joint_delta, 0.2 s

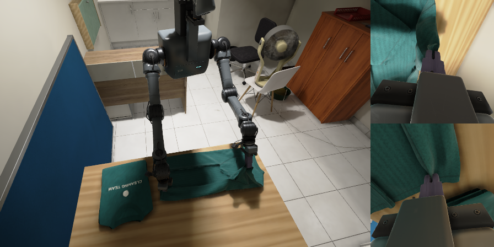R joints 48 10 7 38 -5 -85 -72, 667 -380 817, 3 -2 -100, 91 -42 4, 3. L joints 46 -5 -14 59 -9 -71 105, 759 86 952, 55 -10 -83, 82 -14 56, 3. Torso joints 434. Base. Camera 1085 -425 1838, -62 25 -75, 36 93 1

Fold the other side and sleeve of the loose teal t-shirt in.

R491500502517494494496501 L489500504517497482499501 B500500500
